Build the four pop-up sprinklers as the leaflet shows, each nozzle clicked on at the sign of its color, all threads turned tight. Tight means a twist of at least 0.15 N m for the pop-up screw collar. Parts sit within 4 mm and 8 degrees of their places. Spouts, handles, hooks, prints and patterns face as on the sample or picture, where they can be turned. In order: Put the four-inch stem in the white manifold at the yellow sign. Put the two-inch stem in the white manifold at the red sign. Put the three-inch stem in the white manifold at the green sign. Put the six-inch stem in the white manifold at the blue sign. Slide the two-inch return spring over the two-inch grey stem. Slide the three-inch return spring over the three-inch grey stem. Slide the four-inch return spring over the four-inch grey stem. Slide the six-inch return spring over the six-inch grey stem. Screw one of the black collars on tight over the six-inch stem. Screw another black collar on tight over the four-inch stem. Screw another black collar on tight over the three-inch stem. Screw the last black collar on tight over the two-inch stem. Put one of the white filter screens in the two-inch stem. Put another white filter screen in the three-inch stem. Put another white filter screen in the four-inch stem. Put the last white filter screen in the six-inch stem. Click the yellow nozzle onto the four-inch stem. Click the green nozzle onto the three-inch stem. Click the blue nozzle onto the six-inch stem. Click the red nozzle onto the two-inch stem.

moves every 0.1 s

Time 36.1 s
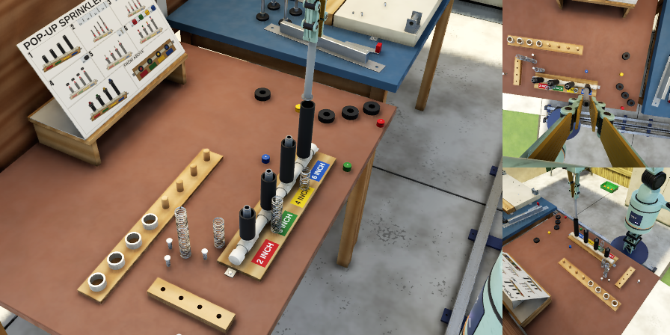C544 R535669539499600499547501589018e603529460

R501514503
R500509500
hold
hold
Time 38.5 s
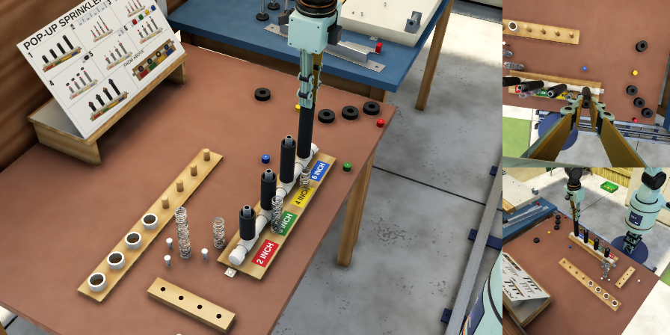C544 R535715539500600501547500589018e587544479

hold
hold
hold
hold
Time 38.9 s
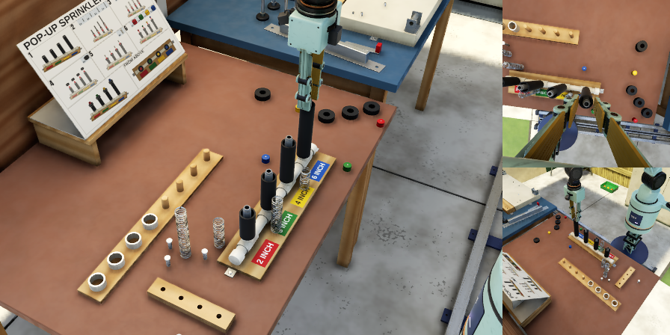C544 R535715539500600501546499589039e587544479

hold
hold
hold
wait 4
R500489500
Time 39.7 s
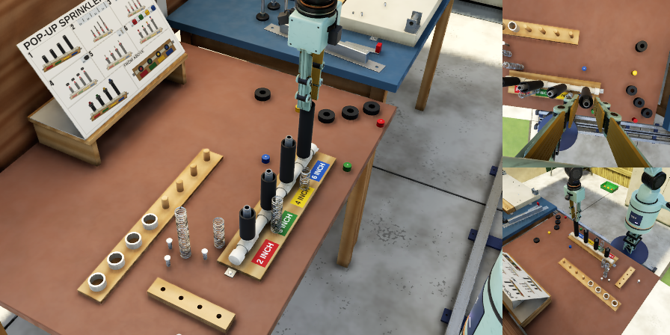C544 R535715539500600501546499589039e587544479

R500477499499500500500
R500471495499498500500
R500476489500495500500
R502484476500494500500
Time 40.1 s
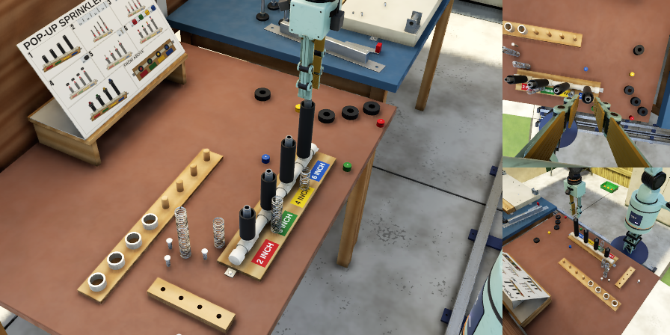C544 R535705537500600500543500590039e591539472

R504492467500493500500
R501500467499493500500
R500506471499494499500
R499518479499494499500
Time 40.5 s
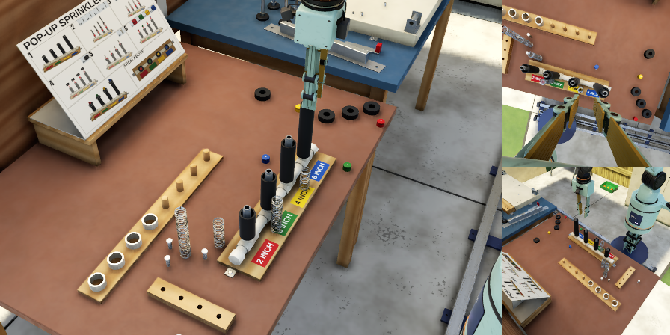C544 R536704524500600501534499594039e593534464

R498531485499493500500
R498544492499492500500
R499550495499491500500
R499553497499490500500
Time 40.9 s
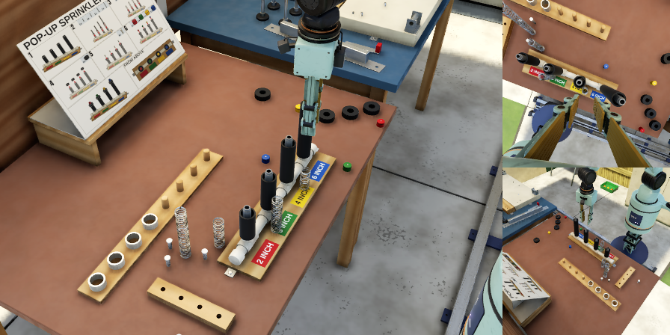C544 R535722519500600501522499598039e584541471

R500553497499490501500
R500550498500490501500
R500545500501491501500
R500533500501494501500
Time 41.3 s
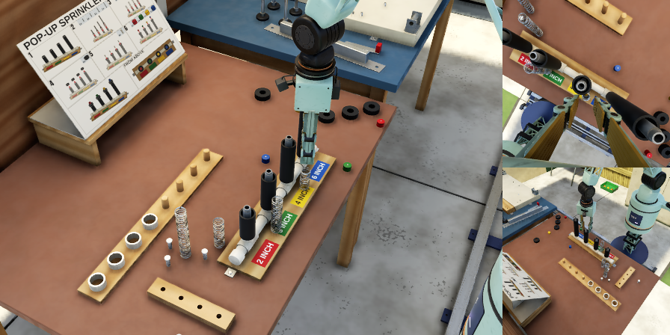C544 R535744518500600500507500600039e572553482

R500519500500496501500
R500509499
R500504500
R500501500501500500500
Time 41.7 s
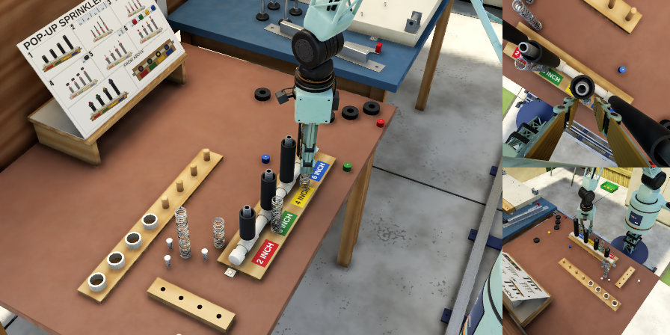C544 R535750518500600499503501600039e569557485

hold
hold
hold
R500507500
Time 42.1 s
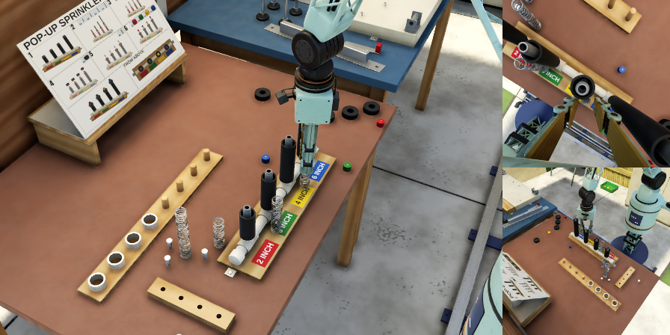C544 R535750518500600500503500600039e569557485

R500514500
R500514500
R501509499
R501504499
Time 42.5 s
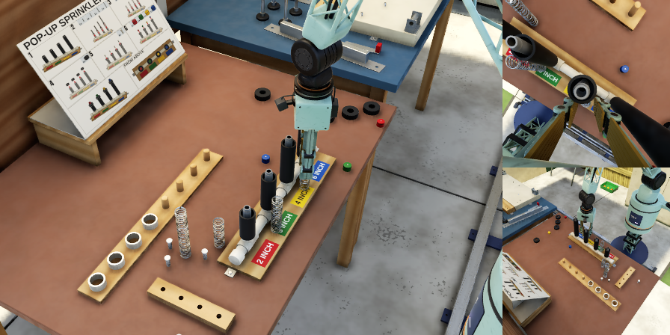C544 R535755518500600500503500600039e566561488

R500502500
hold
R500500500500500500485
hold
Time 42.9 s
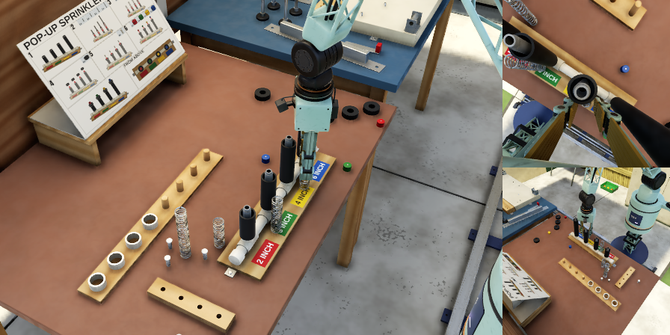C544 R535755518500600500503500600039e566561488

hold
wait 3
R500500500500500500497
hold
hold
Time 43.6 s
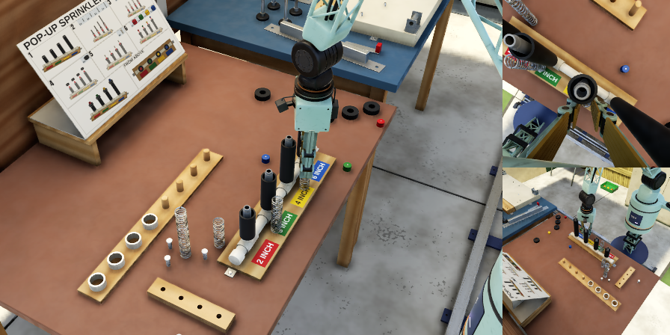C544 R535755518500600500503500600026e566561488

R500491498
R501481495500502500500
R504472484500504500500
R505469472500506500500
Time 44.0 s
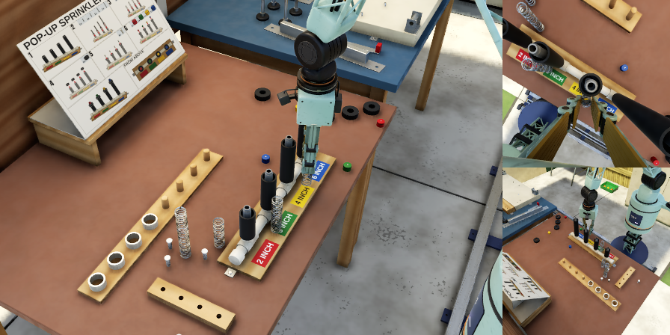C544 R536747513500600500508500600026e569555483

R504468463500507500500
R502468460499508500500
R497470458499508499500
R492471458498508499500
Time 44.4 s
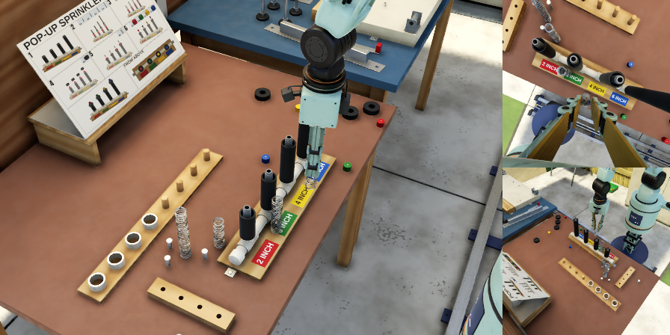C544 R536733495499600502520498598026e576543465

R481473461498508499500
R472474465498508499500
R463478470498507500500
R457481475498507500500
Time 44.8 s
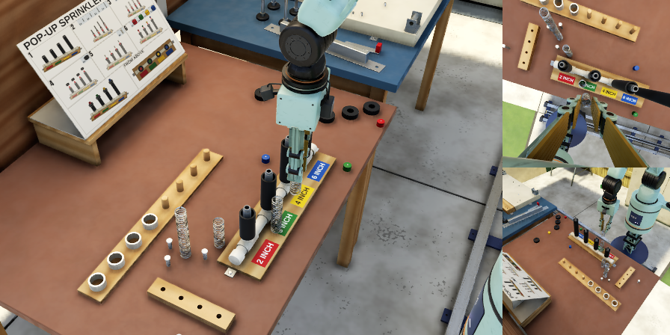C544 R523722481500600502531498595026e577536450

R454483478498508500500
R454484479498508501500
R456487480498507501500
R459492482498507501500
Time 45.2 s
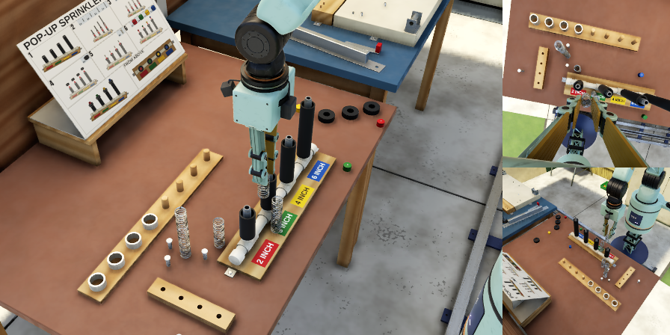C544 R504715471501600501542498591026e571537442

R469501486498505502500
R482508491499503502500
R492514496499502502500
R497515499
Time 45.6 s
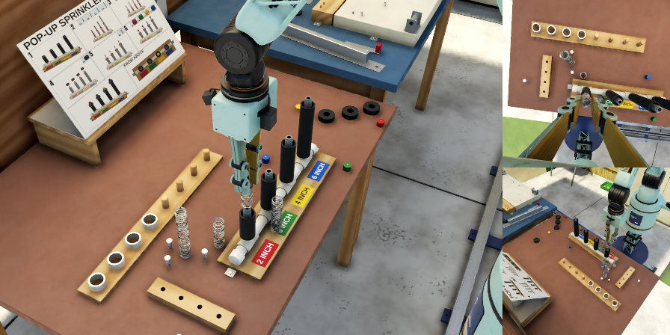C544 R497719468501600500547499588026e565541441

R500508501
hold
R500500500
hold
hold
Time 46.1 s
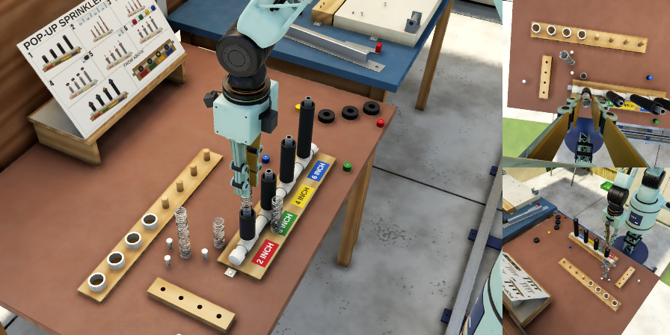C544 R497720468500600500547500589026e564542442

R500502500
R500504500
R500506500
R500506500
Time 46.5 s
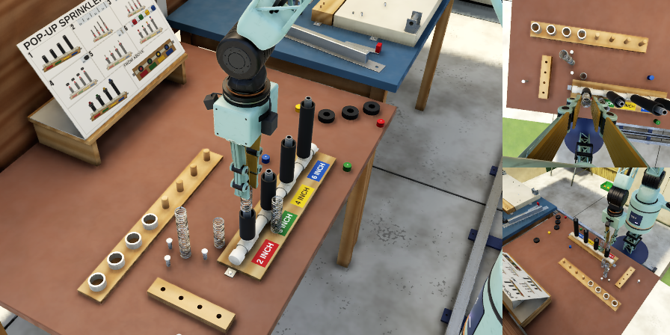C544 R497722468500600500546500589026e563542442

R500505500
R500504500
R500502500
R500501500
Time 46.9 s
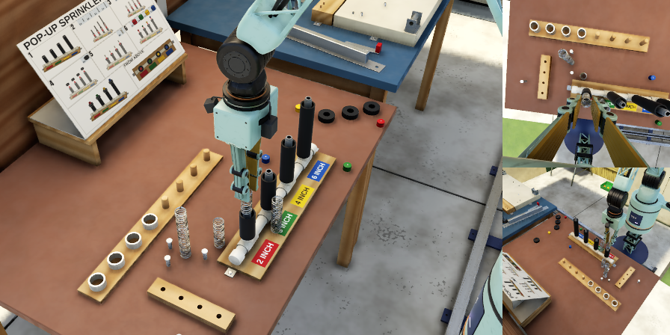C544 R497724468500600500546500589026e561543443

hold
hold
R500506500
R501512500
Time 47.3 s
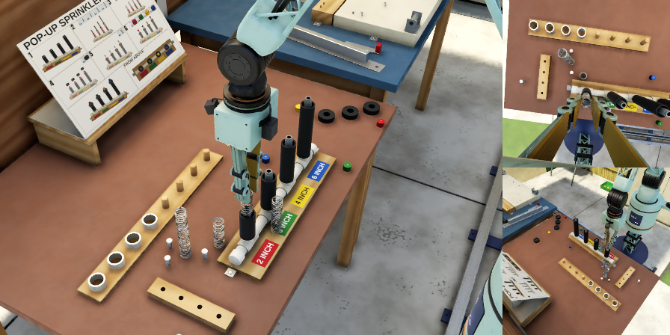C544 R497726468500600500546500589026e561544443

R500519500
R500522500
R500525500
R500524500
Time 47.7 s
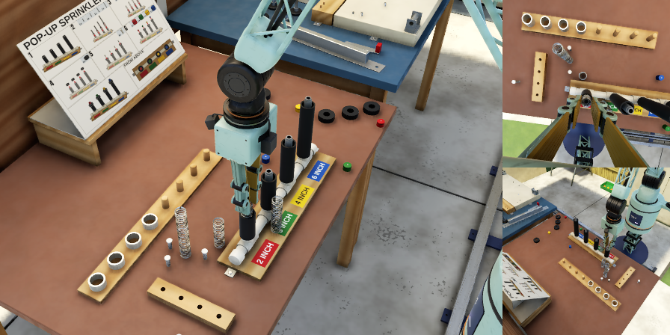C544 R497736468500600500546500589026e554549445

R500518500
R500510500500500500522
R501504500
hold
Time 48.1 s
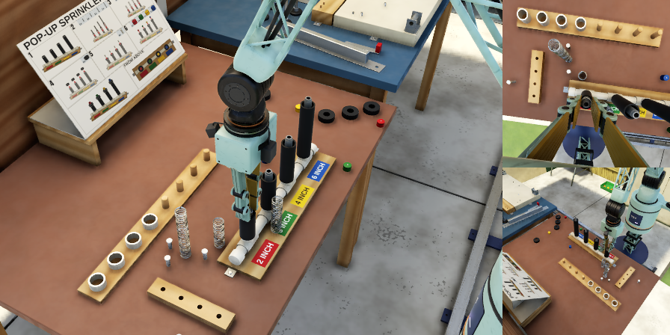C544 R497740468500600500546500589029e551552447

R500500500
hold
hold
hold
hold
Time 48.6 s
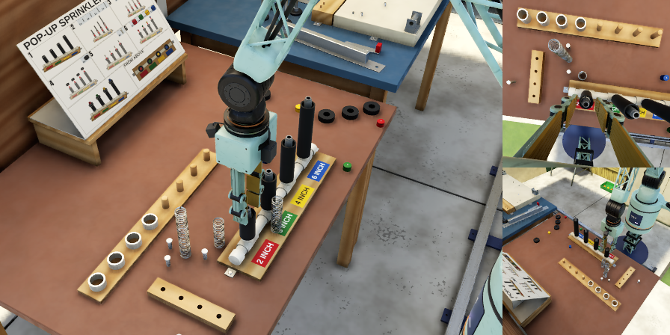C544 R497740468500600500546500589048e551552447

R500490500
R500479500501500500506
R498474500
R494478501500500500500
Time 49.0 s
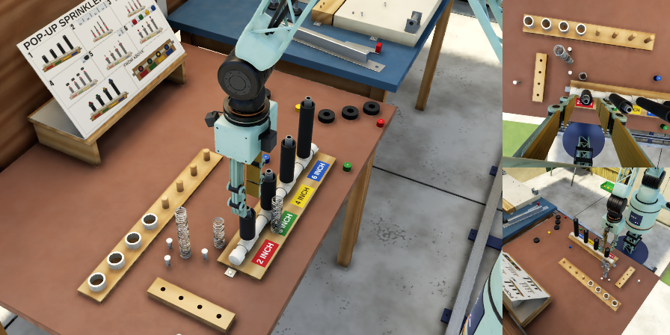C544 R497731468500600501546500589054e556548445

R487489503
R480500504
R473514505
R470523506
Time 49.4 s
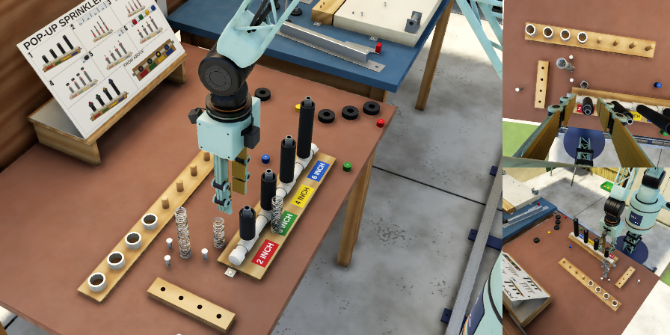C544 R487733470500600500546500589054e552550445

R474531505
R482535503
R490528501
R496518500
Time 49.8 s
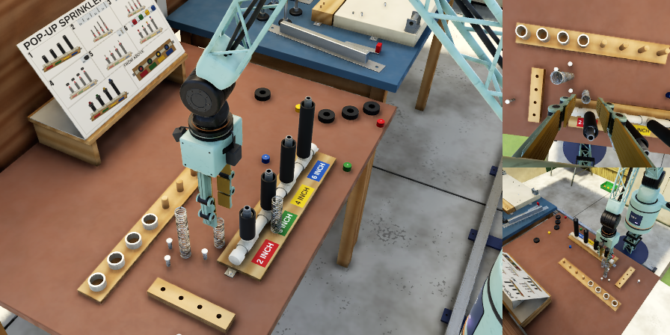C544 R480746471501600500547499589054e540561449

R500508500
hold
hold
hold
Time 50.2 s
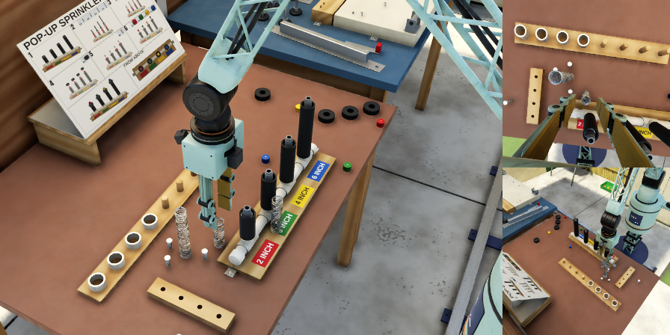C544 R480747471500600500546500589054e539562449

R500507500
R500513500
R499514500
R500509499
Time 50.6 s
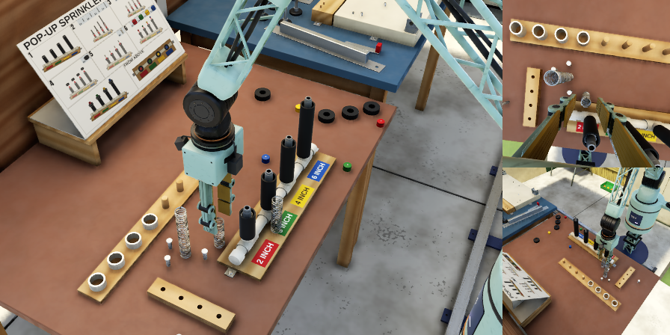C544 R480752471500600500546500589054e536565450

R500505499
R500502500
hold
R500500500500500500470
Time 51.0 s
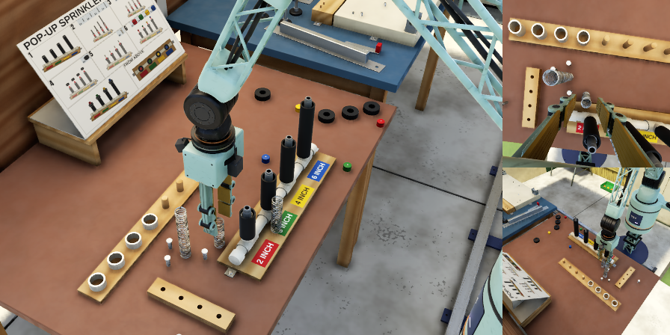C544 R480753471500600500546500589054e536566450

R500500500
hold
hold
hold
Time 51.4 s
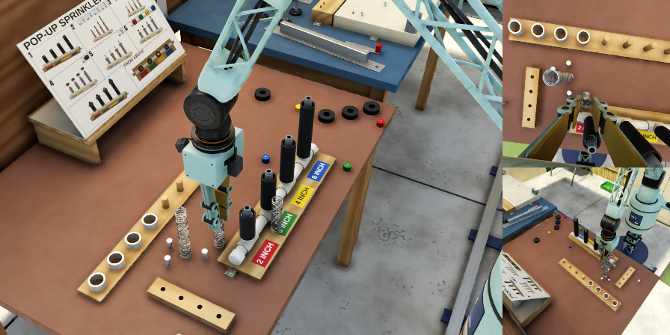C544 R480753471500600500546500589026e536566450

hold
hold
R500500500500500500497
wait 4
R500489500
R502475501
R507461504
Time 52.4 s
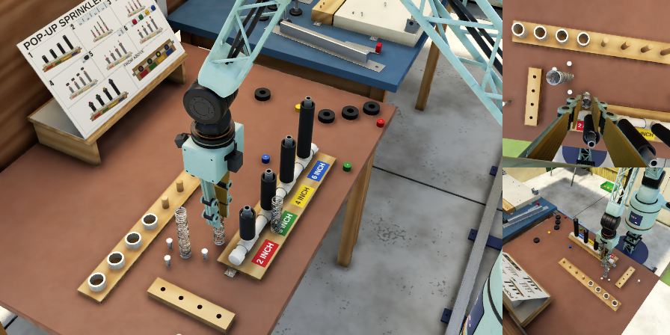C544 R481747471500600500546500589026e539563449

R510454509
R516451512
R520452515
R523454518
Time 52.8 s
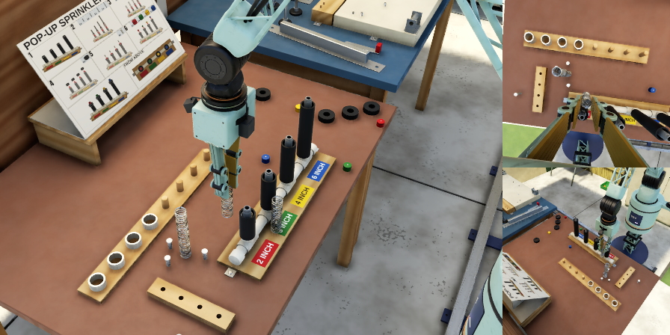C544 R487727476499600501546500589026e555549448

R526457519
R530460521
R532464522
R533470521
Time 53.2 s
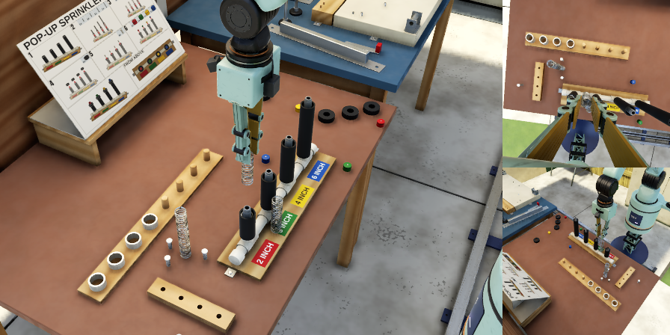C544 R499709485498600500546501589026e572538447

R530479519
R523493514
R513506509
R506514505
